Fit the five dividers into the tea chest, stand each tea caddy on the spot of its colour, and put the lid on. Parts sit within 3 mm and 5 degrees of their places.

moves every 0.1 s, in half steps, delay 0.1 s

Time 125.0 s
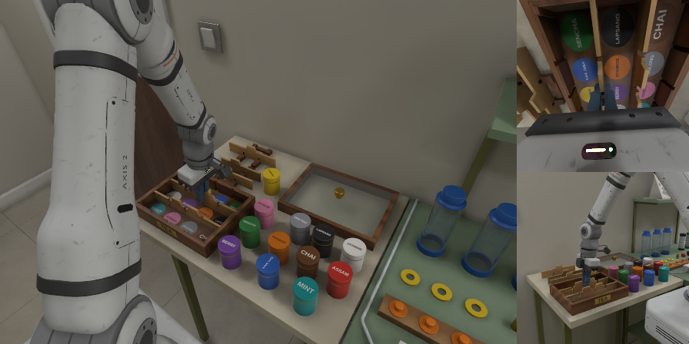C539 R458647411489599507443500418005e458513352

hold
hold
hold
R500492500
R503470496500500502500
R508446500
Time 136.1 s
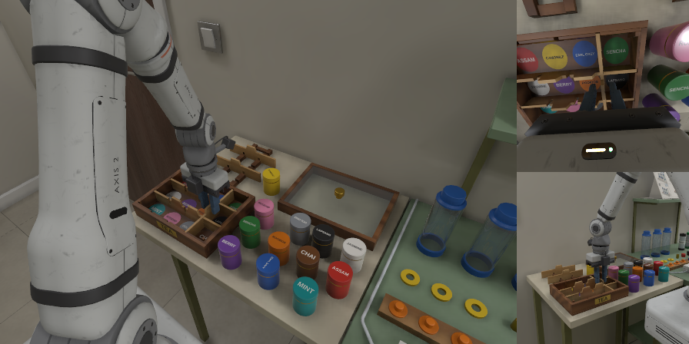C539 R466641397500600500581500442024e458507342

R512470551500544500500
R515490556500550500500
R515500558500554500500
R515500558500554500500
R515500558500554500500
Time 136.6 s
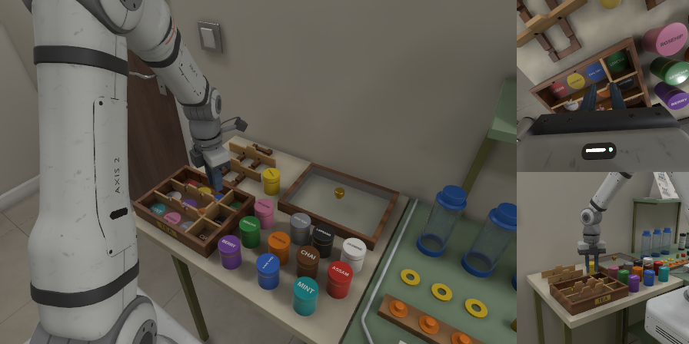C539 R470634409500600500552500414024e459509344

R515500558500554500500
R515500558500554500500
R515500558500554500500
R515500556500554500500
R515500556500554498500
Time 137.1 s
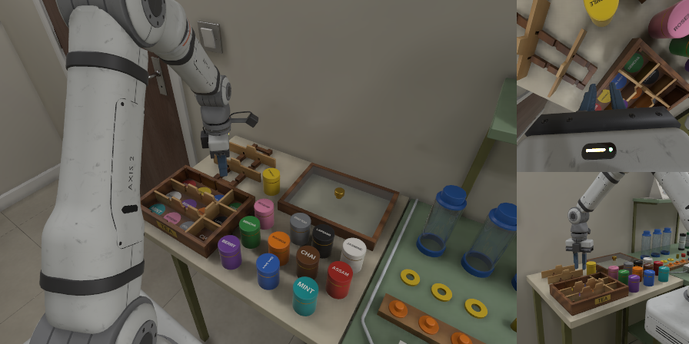C539 R474634425500600500504500400024e461515354

R515500558500554498500
R515500558500552500500
R516502554500550500500
R513506547502544500500
R507512534502532500500
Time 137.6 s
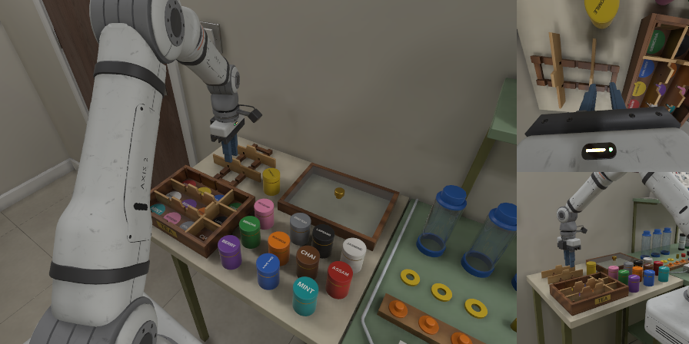C539 R478634440500600499457499410024e464524363

R504516519500520500500
R502512509500510500500
hold
hold
hold
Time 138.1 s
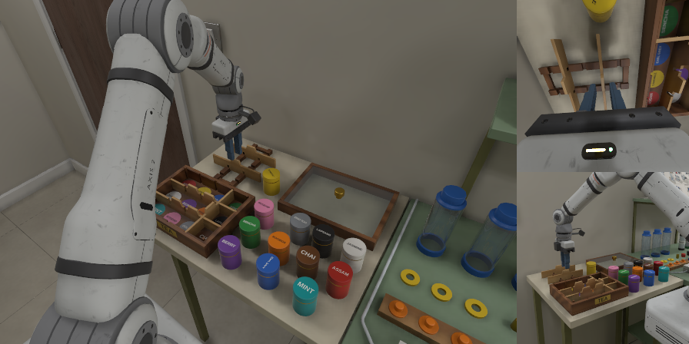C539 R479637445499600500442499419024e465528368

hold
R500526500
R502550500
R502556500
R500544500
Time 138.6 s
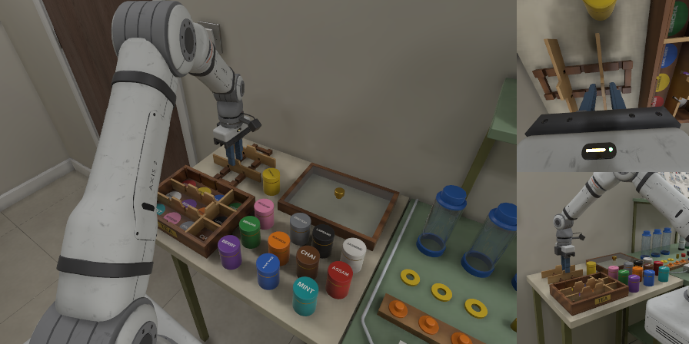C539 R480644445499600500442499419024e465531369

R498524498
hold
hold
hold
hold
R500500500500500498476
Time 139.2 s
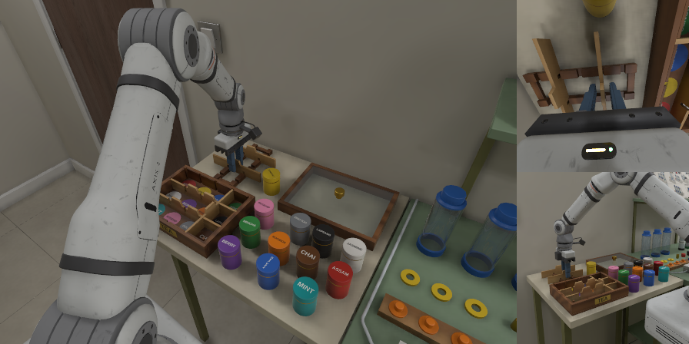C539 R479648445499600500442500418024e465533372

hold
hold
hold
hold
hold
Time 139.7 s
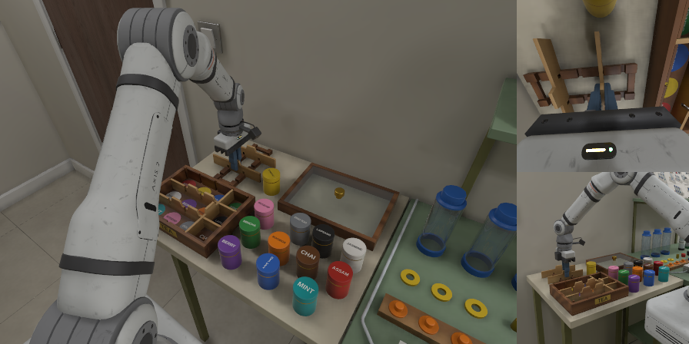C539 R479648445500600500442500418005e465533372

R500494500
R500470500
R500440500500498500500
R498414498500496500500
R493408494500492500500
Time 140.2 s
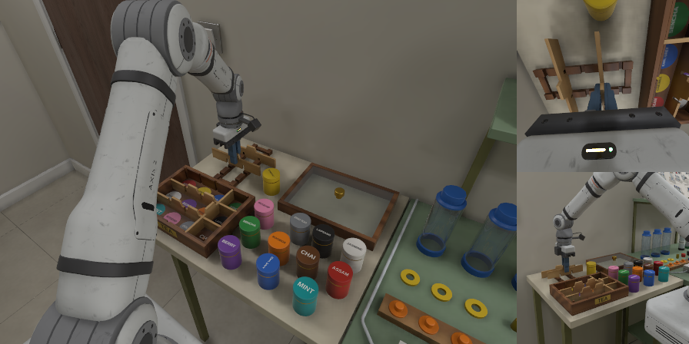C539 R479640445500600500443500418005e465530369

R477432481500474500500
R464464468500456500500
R457486463500448500500
R455496462500446500500
R455500460500446498500
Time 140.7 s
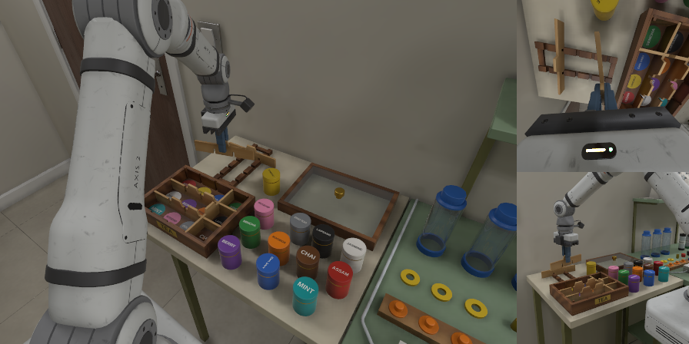C539 R472627438501600501472501404005e460520360

R455500460500446498500
R455498460500446498500
R455500462500448500500
R455500462500448500500
R457500463500446498500
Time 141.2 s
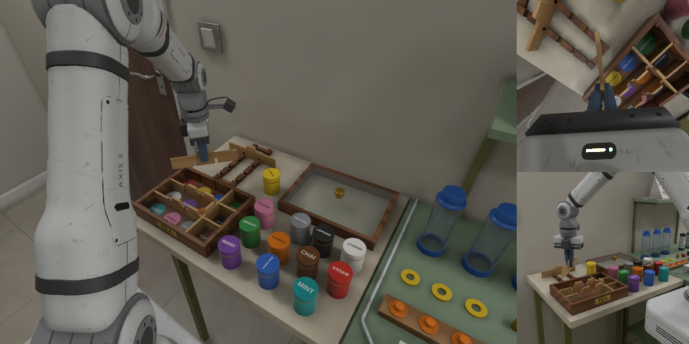C539 R459627428502600502521501402005e454514353

R457498463500446498500
R455498462500446498500
R459500463500450498500
R460500465500452498500
R466504469500458500500
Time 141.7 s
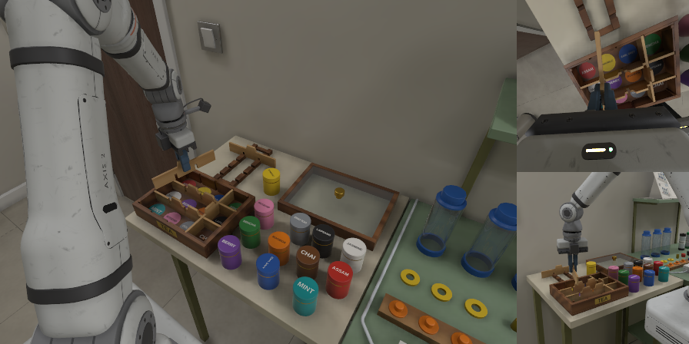C539 R448627418503600504565501424005e449509346

R470510476500464500500
R479524483498474498500
R487534491498484498500
R495536495
R500526498
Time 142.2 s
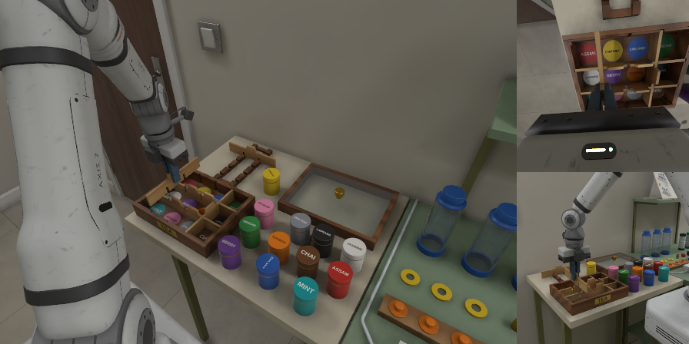C539 R442633414503600503582499443005e446509345

R500514500
hold
hold
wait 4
R500502500
R500506500502500500500
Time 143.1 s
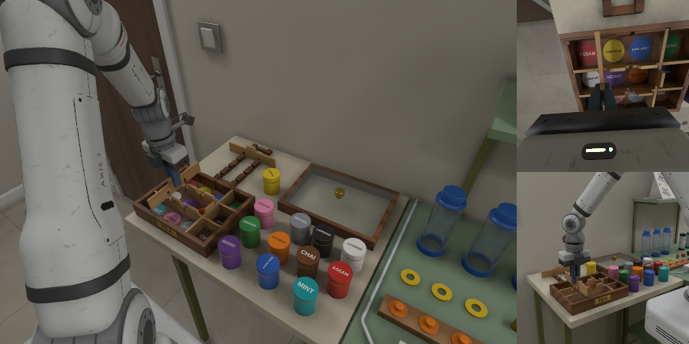C539 R442636414503600504582500442005e446510347

R500510498
R500510498
R500510498
R498506498
R498506498
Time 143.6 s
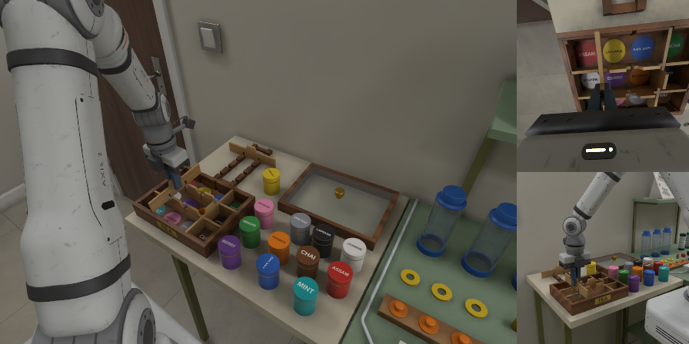C539 R442638413503600504582500442005e446511348

R498508500497498504500
R500510500495498505500
R500512500495500503500
R500510500496500501500
R500510500
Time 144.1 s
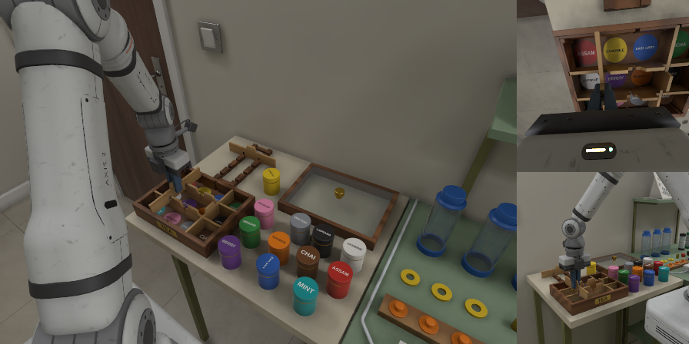C539 R441641413501600502582500443005e446512350

R500512498
R500512498
R500512500
R500512500500500500500
R500510500
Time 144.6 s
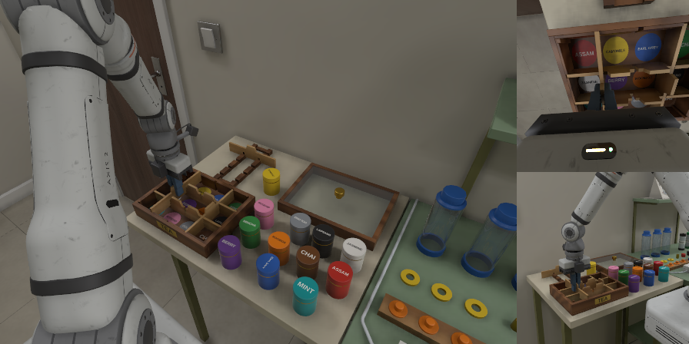C539 R441644413500600501582500443005e446514353

R500510500
R500512500
R500512500
R500510500
hold
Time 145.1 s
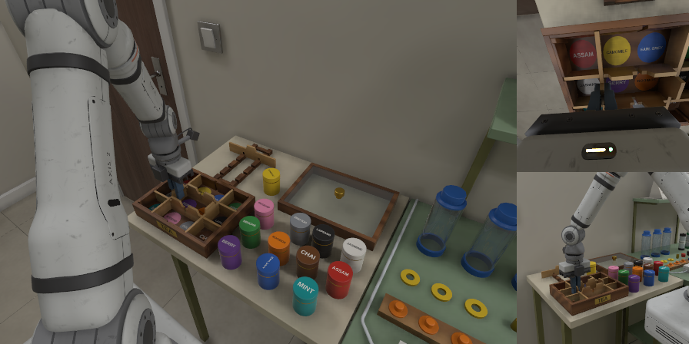C539 R441647413500600501582500443005e446515355

hold
R500502500500500500519
hold
hold
hold
hold
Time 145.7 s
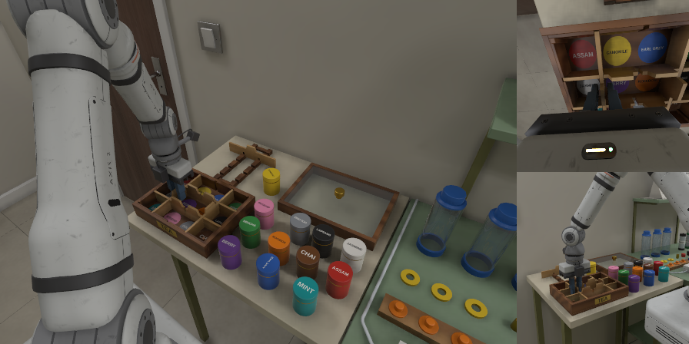C539 R441648413500600501582500443020e446516355

hold
R500492500
R500466500
R504442503500504500500
R519436518500518500500
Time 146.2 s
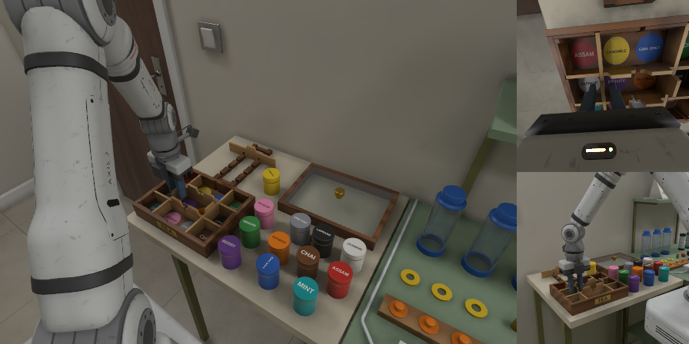C539 R442643414500600501582500443024e446514353

R536446536500532500500
R549470549500544500500
R554488554500552500500
R558500557500554500500
R559502559500554500500
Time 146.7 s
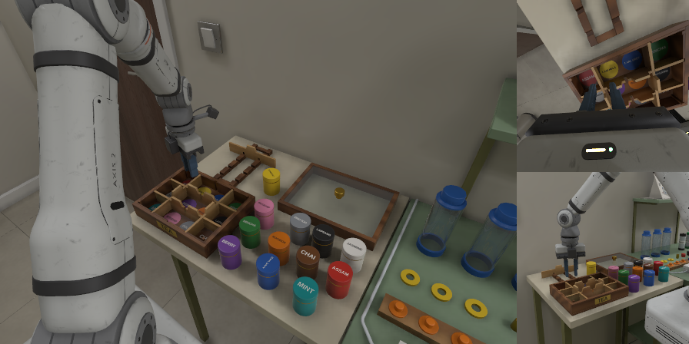C539 R453633424500600501556500417024e451513352

R559500559500554500500
R558500557500554500500
R558500557500554500500
R558500559500554500500
R558500559500554500500
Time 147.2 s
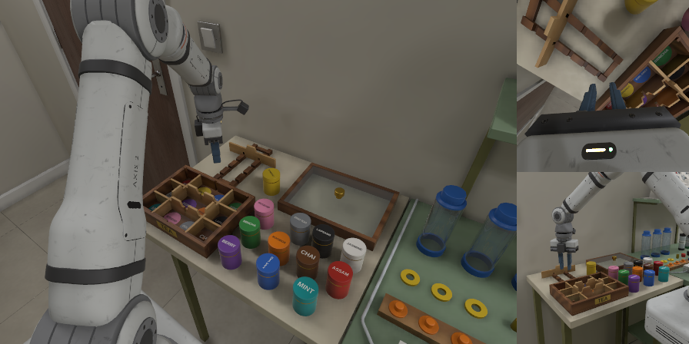C539 R469634440500600500509500400024e458522362

R558500559500554500500
R558500557500554498500
R558500557500552498500
R554502554500550500500
R547504548500544500500
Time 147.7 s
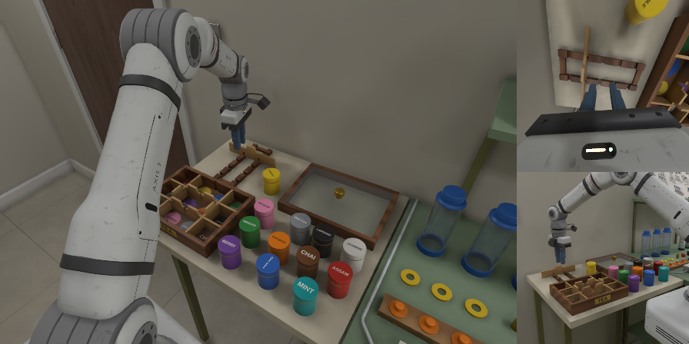C539 R484634455500600500461500408024e466534372

R536510534500532498500
R520516520502520498500
R508512510
hold
hold
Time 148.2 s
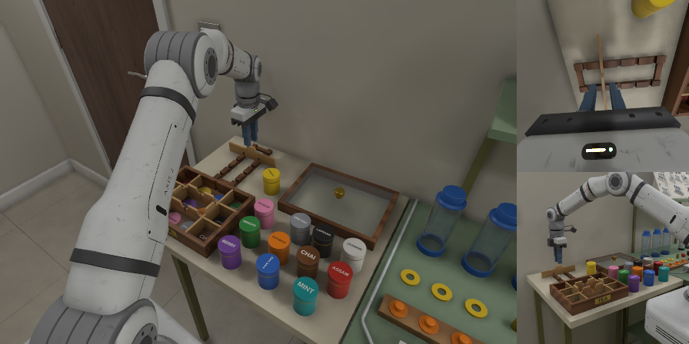C539 R491636461500600500442500418024e470543377

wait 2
R500502500
R500516498
R500532498
R500542498
R498542498
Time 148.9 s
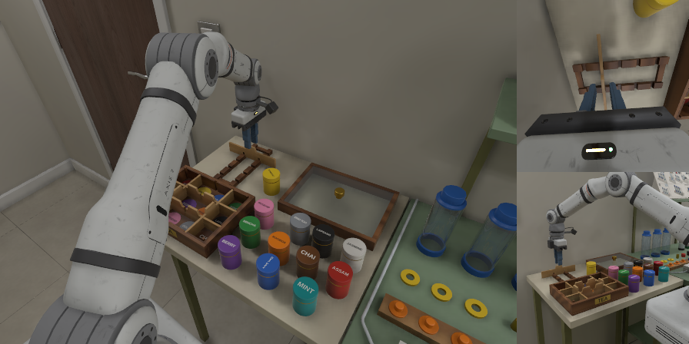C539 R491640461500600500442500418024e471544378

R498534498
R500524500
R500512500
R500504500
R500500500
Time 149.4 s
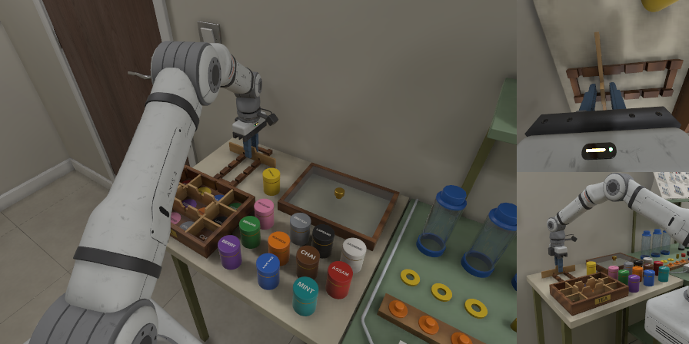C539 R491648461500600500442500418024e471547380

hold
R500500500500500500476
hold
hold
hold
hold
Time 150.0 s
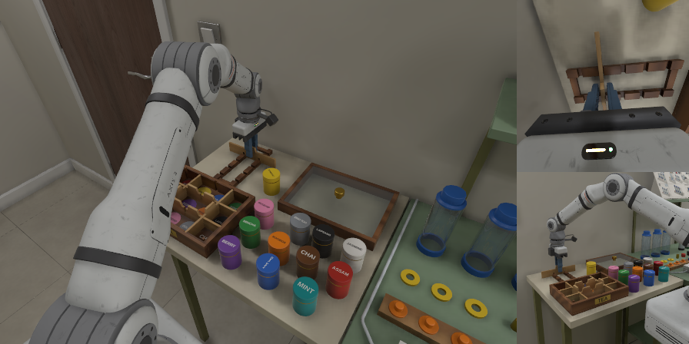C539 R491648461500600500442500418010e471548380

hold
R500494500
R500470500
R500440500
R497414495500496500500
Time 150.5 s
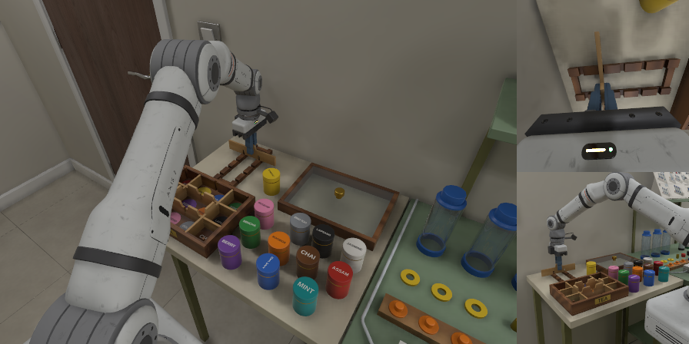C539 R491644461500600500442500418005e471547379

R492406488500492500500
R480430467500476500500
R464464444500456500500
R457488432500448500500
R455496432500446498500
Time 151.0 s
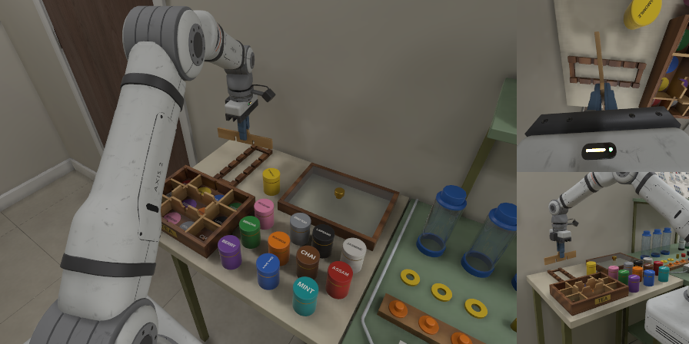C539 R486627453500600501463501407005e468533370

R457500432500446498500
R455498430500446498500
R455498430500446500500
R457498432500446500500
R457500432500446498500
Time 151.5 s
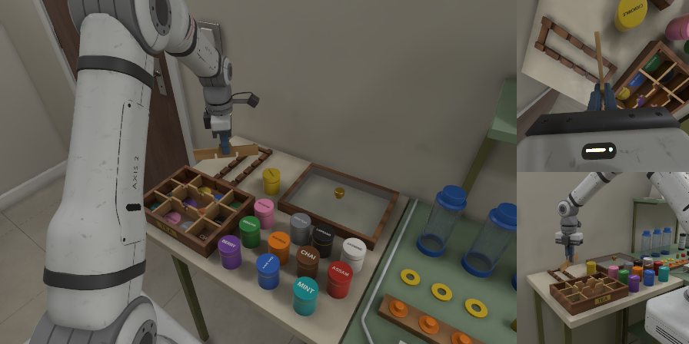C539 R474627435501600502512502401005e461518358

R457500432500446498500
R457498432500446498500
R457498432498448498500
R458500434498450498500
R459500439500452498500
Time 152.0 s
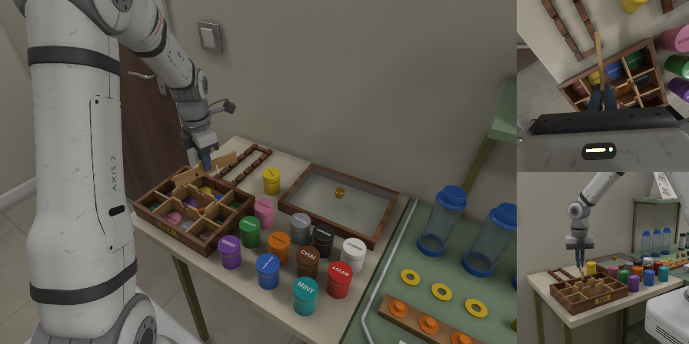C539 R462627417502600503558501418005e455509345

R466504446500456498500
R471508453500464498500
R480524469498476500500
R489536484498486500500
R497536495
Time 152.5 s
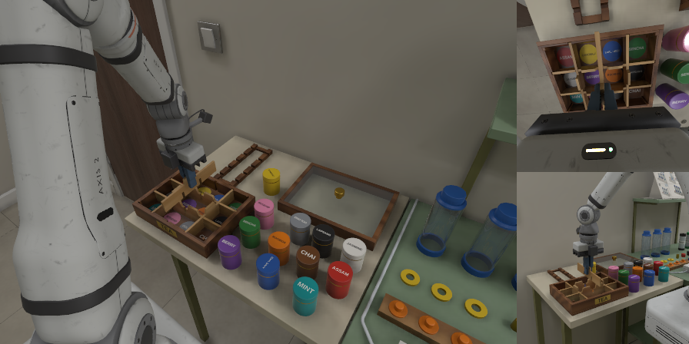C539 R454631405503600504581500441005e451505338

R500526498500498500500
R500514498
hold
hold
hold
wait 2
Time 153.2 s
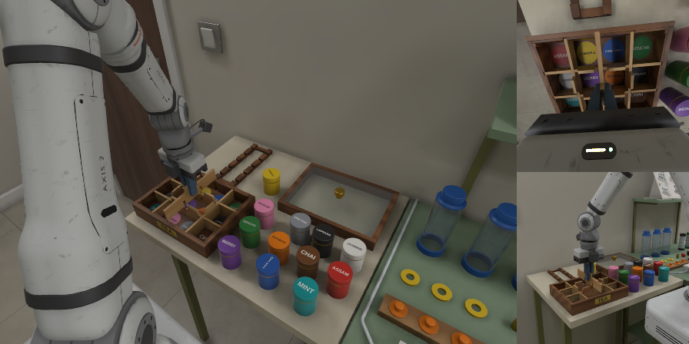C539 R454636405503600504582500443005e451507341

hold
R500502502
R502506502
R502508502
R500510500
R498508498
R498506498
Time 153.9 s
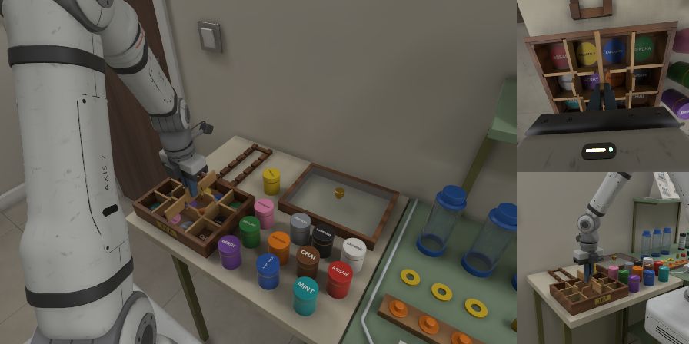C539 R454638405503600504582500443005e451507343

R498506498
R500508498498500502500
R500510500495500503500
R500512500495500503500
R500512500497500504500
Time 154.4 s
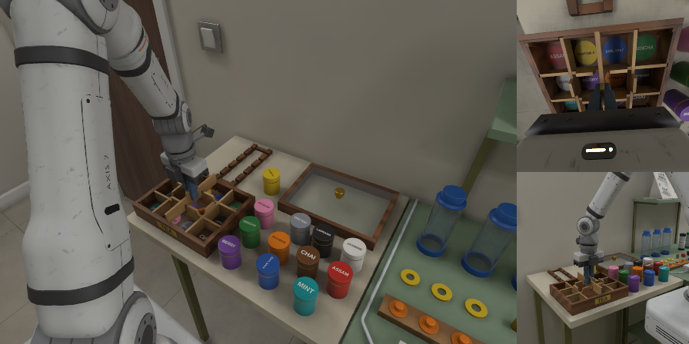C539 R454640405501600502582500443005e452508345

R500510500
R500510500
R500510500
R500512500
R500512500
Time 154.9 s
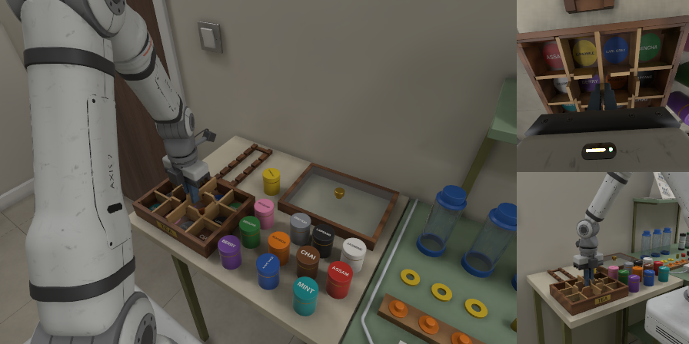C539 R454643405500600501582501443005e452510347

R500510500
R500510500
R500512500
R500512500
R500510500
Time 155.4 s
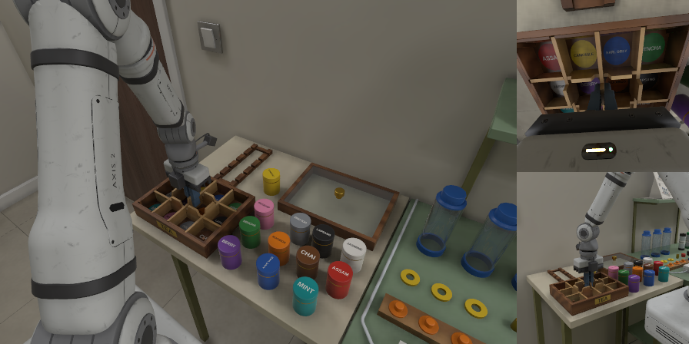C539 R454646405500600501582501443005e452512350

hold
hold
R500500500500500500540
R500500500500500500540
R500500500500500498540
R500500500500500498540
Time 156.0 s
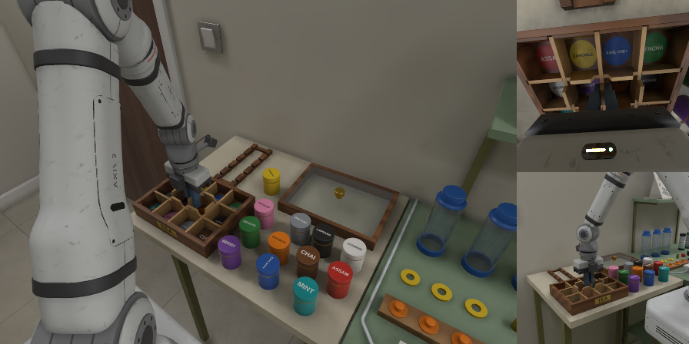C539 R454647405500600501582501443012e452512351

R500500500500500500540
R500500500500500500536
hold
hold
hold
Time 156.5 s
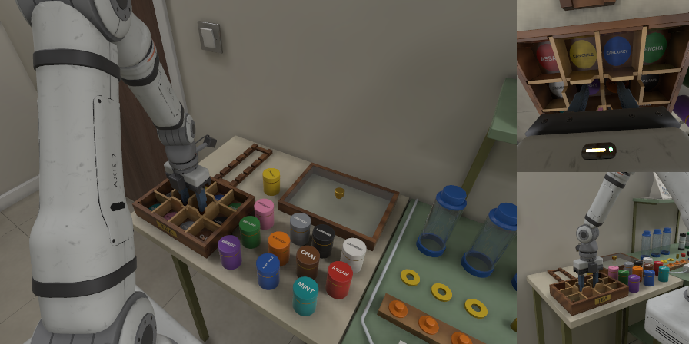C539 R454647405501600501582500443057e452512351

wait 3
R500498500
R500480500
R500456500
R507432493500504500500
R519422486500510502500
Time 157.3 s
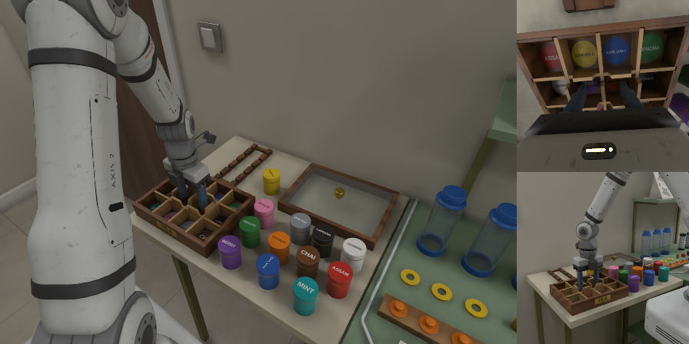C539 R454643405501600501582500443062e452510348

R543442470500524502500
R566474454498540500500
R580494447498548500500
R582500445500548500500
R583500443500548500500
